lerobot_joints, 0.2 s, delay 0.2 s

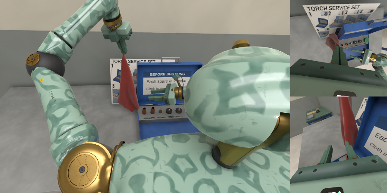R joints 48 5 -38 104 -138 76 -46, 491 120 223, 17 92 -35, 98 -18 1, 40. L joints 122 44 -79 78 144 -124 71, 571 269 411, 26 -20 -94, -21 -97 14, 2. Torso joints 288. Base. Camera -18 136 688, 73 3 -69, 8 -100 5
{"right_j1.pos": 48.1, "right_j2.pos": 5.3, "right_j3.pos": -37.8, "right_j4.pos": 103.6, "right_j5.pos": -138.1, "right_j6.pos": 76.0, "right_j7.pos": -46.2, "right_grip.pos": 37, "left_j1.pos": 121.6, "left_j2.pos": 44.3, "left_j3.pos": -78.6, "left_j4.pos": 78.1, "left_j5.pos": 144.4, "left_j6.pos": -124.5, "left_j7.pos": 70.8, "left_grip.pos": 2, "t1.pos": 288.0, "forward.pos": 0.0, "left.pos": 0.0, "turn_left.pos": 0.0}

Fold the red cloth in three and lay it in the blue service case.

{"right_j1.pos": 48.1, "right_j2.pos": 5.3, "right_j3.pos": -37.8, "right_j4.pos": 103.6, "right_j5.pos": -138.1, "right_j6.pos": 76.0, "right_j7.pos": -46.2, "right_grip.pos": 37, "left_j1.pos": 121.6, "left_j2.pos": 44.3, "left_j3.pos": -78.6, "left_j4.pos": 78.1, "left_j5.pos": 144.3, "left_j6.pos": -124.4, "left_j7.pos": 70.8, "left_grip.pos": 0, "t1.pos": 288.1, "forward.pos": -22.8, "left.pos": -73.7, "turn_left.pos": 9.4}
